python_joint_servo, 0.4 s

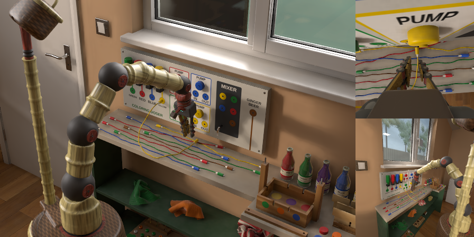R joints -15 12 22 86 2 47 -6, 659 170 82, 21 8 -97, 33 -94 0, 20. Torso joints 12. Base. Camera -512 -1530 1346, 47 73 -50, 84 -54 0
arm.servo_j([-0.253, 0.207, 0.389, 1.495, 0.033, 0.820, -0.104])
arm.gripper.move(0.020)
torso.move(0.012)
base.move(0.000, 0.000, 0.000)

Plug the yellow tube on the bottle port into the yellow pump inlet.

arm.servo_j([-0.242, 0.317, 0.377, 1.420, 0.016, 0.933, -0.091])
